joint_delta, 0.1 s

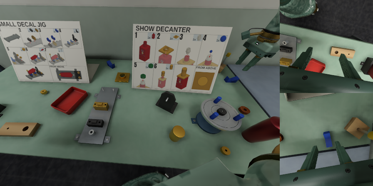R joints 132 81 -109 66 -130 121 -128, 460 -648 913, -1 1 -100, 95 -32 -1, 44. L joints 146 73 -106 128 158 -126 78, 397 318 986, 0 0 -100, 38 93 0, 70. Torso joints 183. Base. Camera 213 -24 1209, 61 -19 -77, -31 -95 0

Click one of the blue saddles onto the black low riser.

R449508504501546426536500
